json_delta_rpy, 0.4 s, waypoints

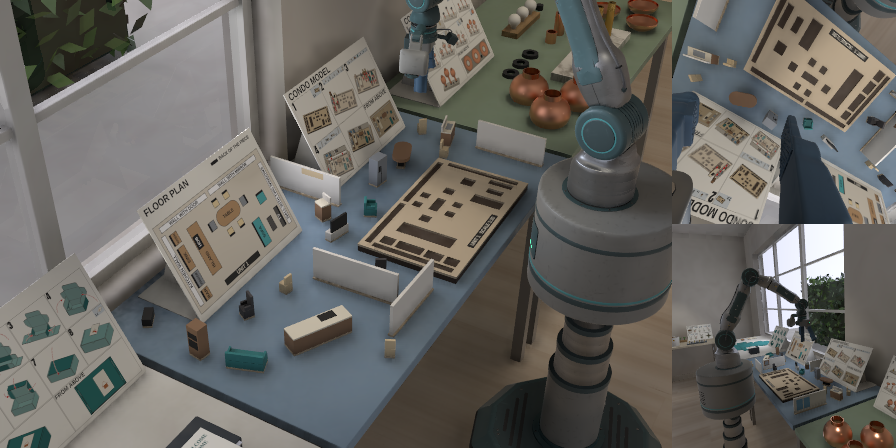R 501 -217 323, 0 0 -100, 0 100 0, 90. Base. Camera 128 1948 1463, 22 -78 -58, -97 -26 -1

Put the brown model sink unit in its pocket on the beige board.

{"arm": {"position": {"x": -2.7, "y": -13.3, "z": 7.3}, "rotation": {"roll": 0.1, "pitch": 0.1, "yaw": 5.5}}}
